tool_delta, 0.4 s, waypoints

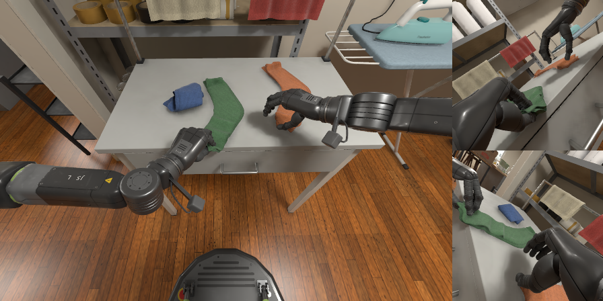R 142 377 373, -34 89 30, -67 -45 58, 40, tips 15 19 125, 21 74 125, 4 75 125, -13 75 122, -27 77 109. L -45 410 302, 31 77 56, -38 64 -66, 0, tips 15 -37 125, 21 -52 126, 5 -52 126, -13 -47 122, -28 -49 109. Base. Head 0 46. Camera 1251, 0 82 57, 100 0 0

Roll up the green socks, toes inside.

Rt500500499i500500500m500500500r500501500l500500500 L500498498497501500500t505462481i498521491m500510495r500500500l500500500 B500500500
